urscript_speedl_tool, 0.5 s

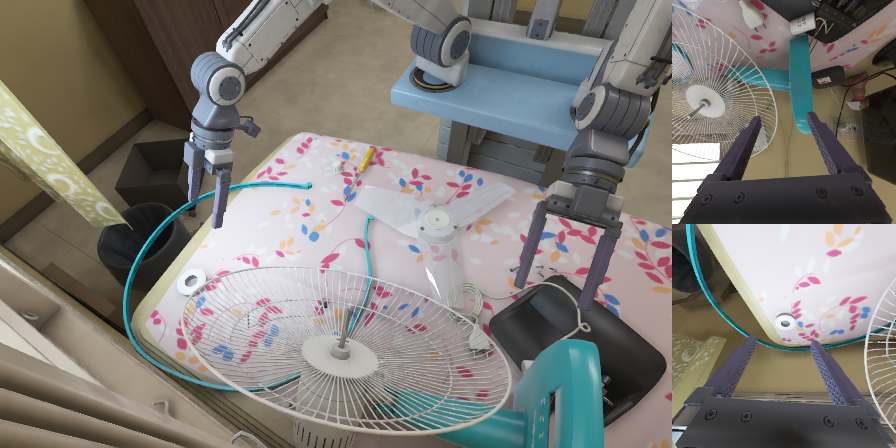R -312 550 464, -37 87 -31, 66 1 -75, 80. L 227 502 238, -38 52 -77, 91 6 -41, 68. Camera 1434, -9 80 59, 99 12 0

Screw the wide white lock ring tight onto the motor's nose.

speedl(in_tool([-0.015, 0.007, 0.140, -0.01, -0.04, 0.02]), a=5) # right
rq_move(0) # right
speedl(in_tool([-0.018, 0.036, 0.005, -0.12, -0.16, 0.02]), a=5) # left
rq_move(48) # left
